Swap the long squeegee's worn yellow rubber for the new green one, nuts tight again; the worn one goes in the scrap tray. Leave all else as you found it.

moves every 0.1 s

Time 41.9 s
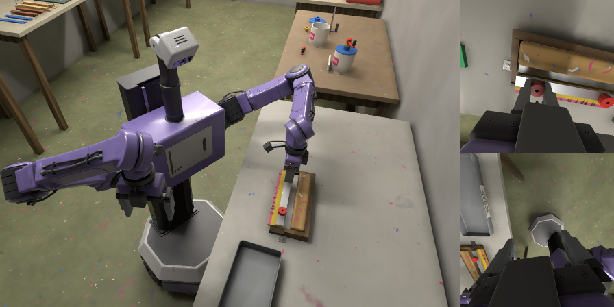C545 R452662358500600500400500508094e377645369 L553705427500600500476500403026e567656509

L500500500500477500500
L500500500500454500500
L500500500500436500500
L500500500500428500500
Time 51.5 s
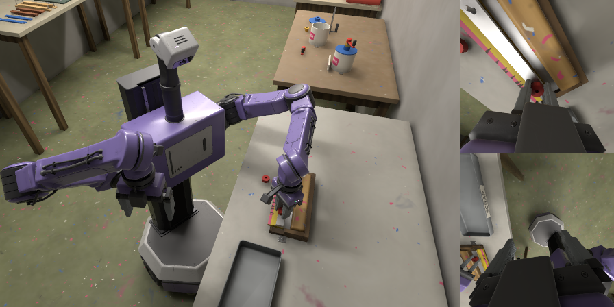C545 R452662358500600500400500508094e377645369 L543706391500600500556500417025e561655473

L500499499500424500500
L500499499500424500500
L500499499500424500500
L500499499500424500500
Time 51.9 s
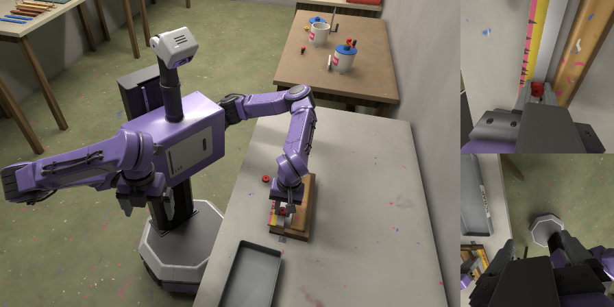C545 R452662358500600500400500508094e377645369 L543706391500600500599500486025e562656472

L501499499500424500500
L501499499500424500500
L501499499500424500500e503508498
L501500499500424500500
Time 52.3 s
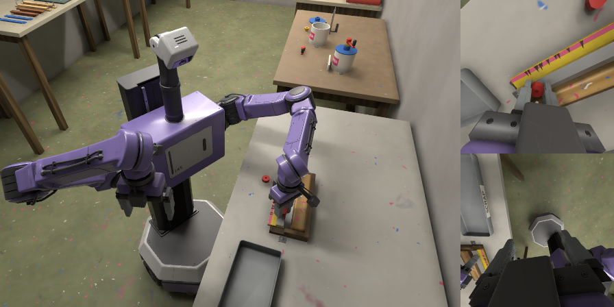C545 R451662358500600500400500508094e377645369 L543706391500600500576500565025e562657472

L501500499500424500500
L501500499500424500500
L501500500500424500500
L501499500500424500500
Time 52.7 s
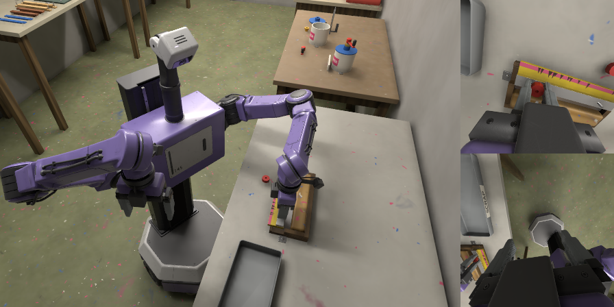C545 R451662358500600500400500508094e377645369 L543706391500600501503499600025e563659471

L501499500500424500500
L501499500500425500500
L501499500500424500500
L501499500500424500500
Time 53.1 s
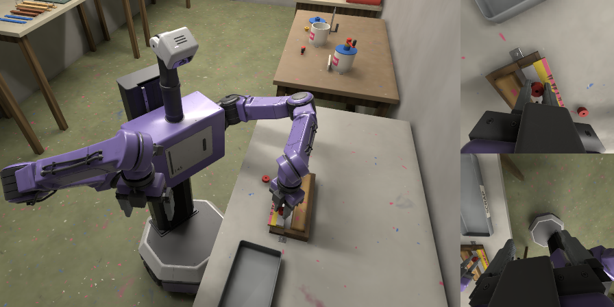C545 R451662358500600500400500508094e377645369 L543706390500600501428499569025e564662471

L501499500500424499500
L501499500500437499500
L501499500500459499500
hold
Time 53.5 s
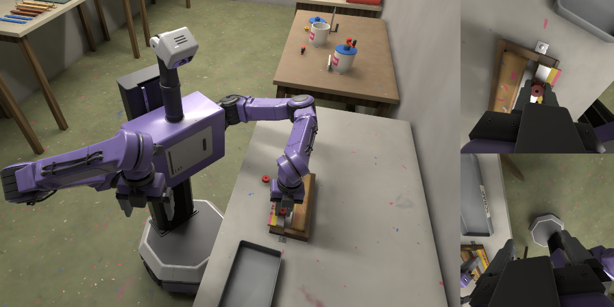C545 R452662358500600500400500508094e377645369 L543706390500600500400500504025e565664470

hold
hold
hold
L500499501500500500511
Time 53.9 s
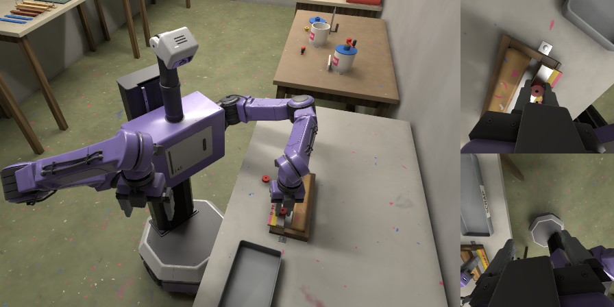C545 R452662358500600500400500508094e377645369 L543706390500600501400500498025e565664470

hold
L500500501
hold
L500501500500504499500
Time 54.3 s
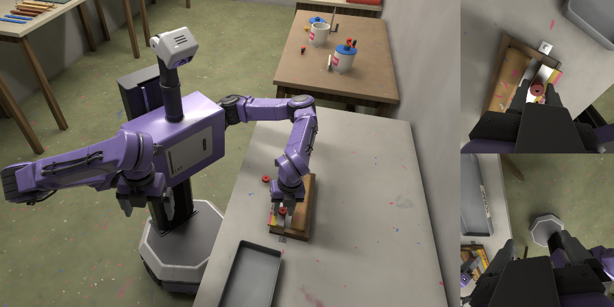C545 R452662358500600500400500508094e377645368 L543706391500600500400500498036e565664470

L500500500500523500500
L500500500500546500500
L500500500500564500500
L500500500500573500500
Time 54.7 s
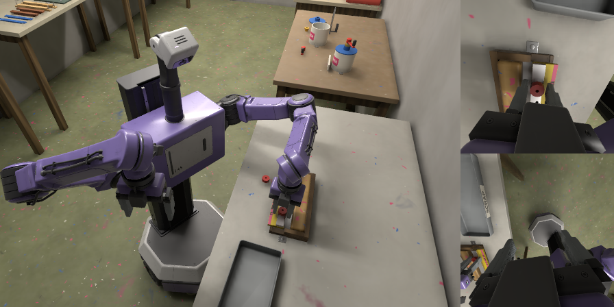C545 R452662358500600500400500508094e377645368 L543706390500600501411500545036e564663471

L500499500500575500500
L500499500500576500500
L500499500500576500500
L500500500500576500500
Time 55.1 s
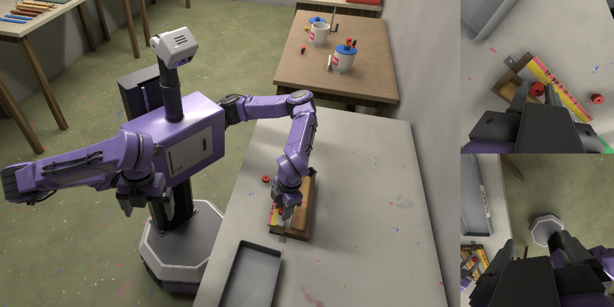C545 R452662358500600500400500508094e377645369 L543706391500600501473499596036e563660471

L500500500500576500500
L500500500500576500500
L500500500500576500500
L500500500500576500500
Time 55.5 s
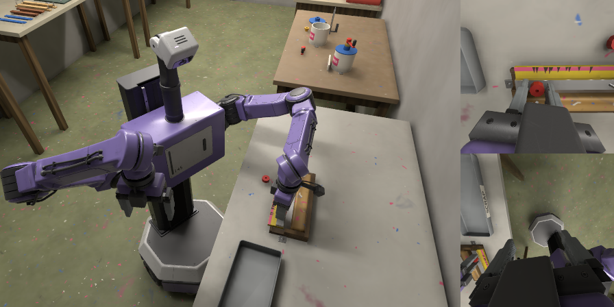C545 R452662358500600500400500508094e377645369 L543706390501600500554499584036e562657472

L500500500500575500500
L500500500500575500500e499498500
L500499500500575501500
L500500500500576500500
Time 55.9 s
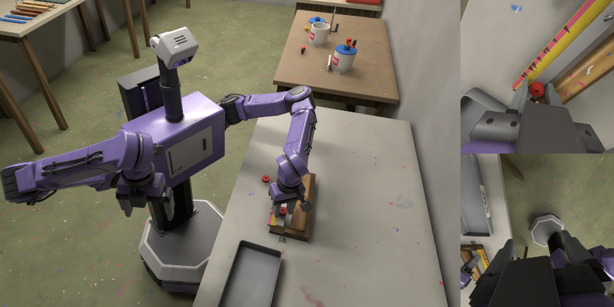C545 R452662358500600500400500508094e377645369 L543706390500600500599500517036e562656472

L500500500500576500500
L500500500500576500500
L499499500501576500500
L500500500501576500500
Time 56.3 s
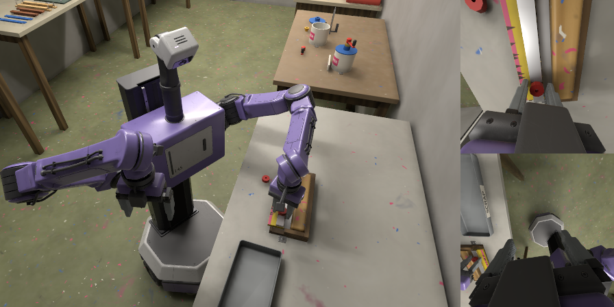C545 R452662358500600500400500508094e377645369 L543706390500600500578500438036e561655472

L500500500500576500500
L500500500500576501500
L500499501500575501500
L500500501500575500500
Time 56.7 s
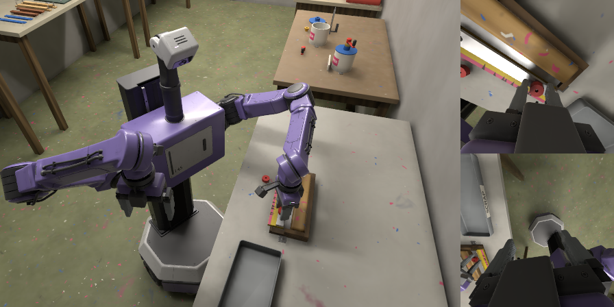C545 R452662358500600500400500508094e377645369 L543706390500600500506500400036e561654472

L500500500500575500500
L500500500500572500500
L500499500500553500500
L500499500500530500500
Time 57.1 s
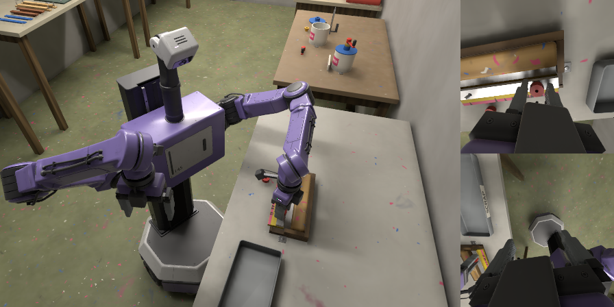C545 R452662358500600500400500508094e377645369 L543706390500600500438500421036e560653473

L500500500
hold
hold
hold
L500500500500500500464
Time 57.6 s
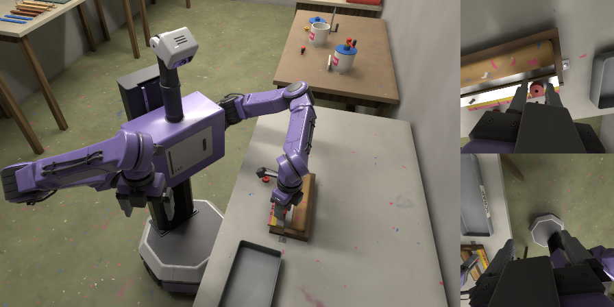C545 R452662358500600500400500508094e377645369 L543706390500600500434500425036e560652473

hold
hold
hold
L500500500500488500500
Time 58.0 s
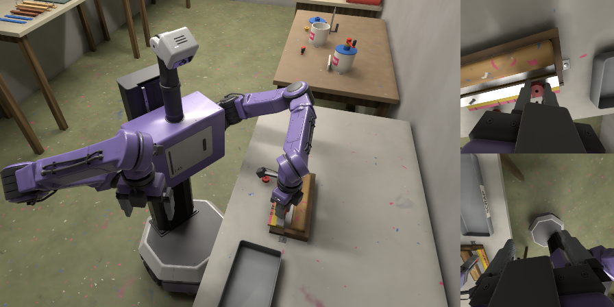C545 R452662358500600500400500508094e377645369 L543706390500600500434500425025e560652473

L500500500500465500500
L500500500500444500500
L500500500500431500500
L500500500500426500500e503505499
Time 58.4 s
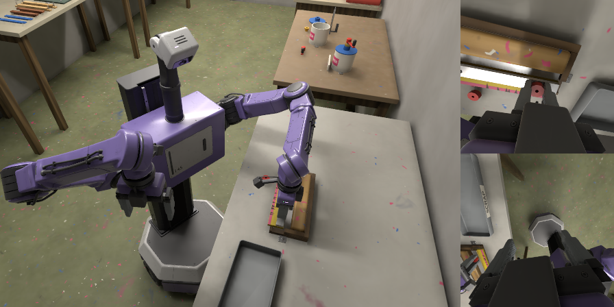C545 R452662358500600500400500508094e377645369 L543706390500600500486500401025e560653473

L500500500500424500500
L500500500500424500500
L500500500500424500500
L500500500500424500500
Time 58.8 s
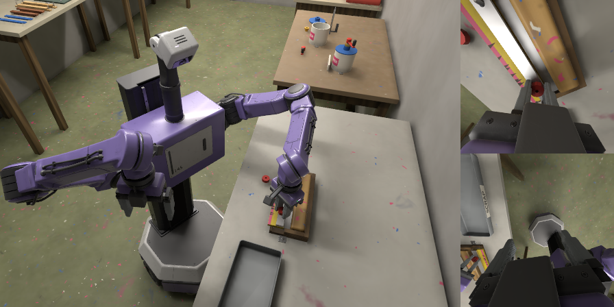C545 R452662358500600500400500508094e377645368 L543706391500600500564500424025e561654472

L500500500500424500500
L500500500500424500500
L500500499500424500500
L500500499500424500500
